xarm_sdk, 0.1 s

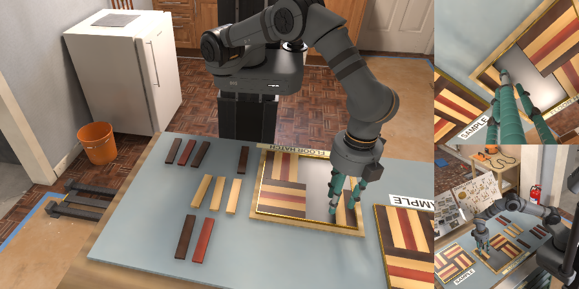R 503 300 41, 0 -1 -100, -4 -100 1, 46. Base. Camera 1062 117 667, -75 -17 -64, -19 98 -4
arm.set_servo_cartesian([503.4, 300.0, 41.0, 179.6, -0.2, -2.2])
arm.set_gripper_position(305)
base.move(0.0, 0.0, 0.0)

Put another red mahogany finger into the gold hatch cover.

arm.set_servo_cartesian([502.1, 295.8, 55.0, 179.6, -0.3, -2.2])
arm.set_gripper_position(291)
base.move(0.0, 0.1, 0.0)
